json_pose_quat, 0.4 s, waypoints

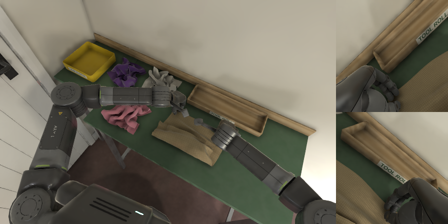R 587 -102 15, -3 0 -100, 100 -4 -3, 0, tips 15 39 124, 24 54 125, 6 53 125, -10 40 66, -21 39 60. L 614 111 15, -2 0 -100, -98 17 2, 7, tips 15 -35 125, 23 -58 125, 6 -56 126, -10 -40 66, -22 -39 59. Base. Camera 164 -59 775, 47 23 -85, 49 -87 4
{"right": {"position": [0.587, -0.102, 0.015], "rotation": [0.011, -0.722, -0.691, 0.009], "gripper": 0.000, "thumb": [0.015, 0.039, 0.124], "index": [0.024, 0.054, 0.125], "middle": [0.006, 0.053, 0.125], "ring": [-0.010, 0.040, 0.066], "little": [-0.021, 0.039, 0.060]}, "left": {"position": [0.614, 0.111, 0.015], "rotation": [0.009, 0.642, -0.766, -0.008], "gripper": 0.007, "thumb": [0.015, -0.035, 0.125], "index": [0.023, -0.058, 0.125], "middle": [0.006, -0.056, 0.126], "ring": [-0.010, -0.040, 0.066], "little": [-0.022, -0.039, 0.059]}, "base": [0.000, 0.000, 0.000]}

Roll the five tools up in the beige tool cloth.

{"right": {"position": [0.586, -0.102, 0.013], "rotation": [0.012, -0.722, -0.691, 0.011], "thumb": [0.015, 0.046, 0.125], "index": [0.024, 0.047, 0.125], "middle": [0.006, 0.047, 0.125]}, "left": {"position": [0.613, 0.111, 0.012], "rotation": [0.011, 0.642, -0.766, -0.011], "gripper": 0.000, "thumb": [0.015, -0.045, 0.124], "index": [0.023, -0.052, 0.125], "middle": [0.006, -0.053, 0.125], "ring": [-0.010, -0.041, 0.066], "little": [-0.021, -0.039, 0.059]}}
